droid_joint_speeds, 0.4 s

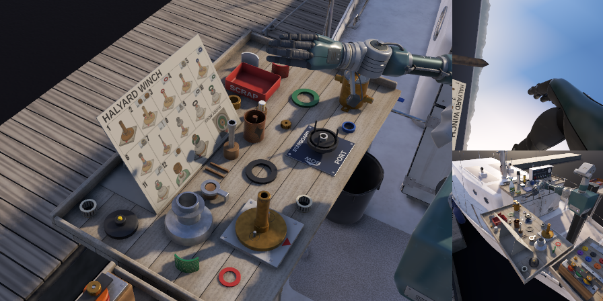R joints 84 79 -71 121 9 4 29, 554 -156 384, 96 27 -13, -16 84 52, 96, tips 15 -12 123, 21 106 124, 4 106 125, -13 107 122, -28 104 102. Torso joints 662. Base. Camera 44 729 1094, 42 -57 -71, -80 -61 1

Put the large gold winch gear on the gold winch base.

[0.32, 0.16, -0.49, -0.15, 1.35, -0.65, 0.31, 0.00, 0.000, 0.000, 0.000, 0.000, 0.000, 0.000, 0.000, 0.000, 0.000, 0.000, 0.000, 0.000, 0.000, 0.000, 0.000, 0.000, 0.000, 0.000, 0.000]
